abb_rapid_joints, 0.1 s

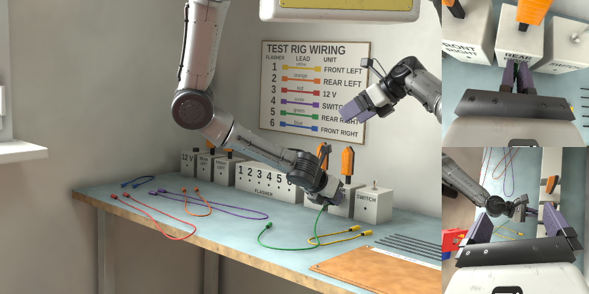R joints -36 3 -1 140 -135 73 -48, 240 -119 291, 41 68 -61, 80 -59 -12, 94. L joints 19 14 -93 78 -46 -33 -96, 295 -96 57, 55 -62 -55, -75 -66 0, 11. Torso joints 611. Base. Camera -1257 297 456, 98 -5 -17, -5 -100 2
T_ROB_R: MoveAbsJ [-36.1,3.0,-1.2,140.0,-134.9,73.2,-48.5], vmax, fine, tool0;
T_ROB_R: g_MoveTo 94.0;
T_ROB_L: MoveAbsJ [19.3,13.7,-93.5,78.3,-45.6,-32.5,-95.9], vmax, fine, tool0;
T_ROB_L: g_MoveTo 10.6;
Set_torso [610.6];
Set_base [0.0,0.0,0.0];

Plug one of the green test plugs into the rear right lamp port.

T_ROB_R: MoveAbsJ [-36.2,2.9,-1.2,140.0,-135.0,73.2,-48.5], vmax, fine, tool0;
T_ROB_L: MoveAbsJ [19.1,13.9,-93.4,78.4,-46.1,-32.5,-95.7], vmax, fine, tool0;
T_ROB_L: g_MoveTo 26.6;
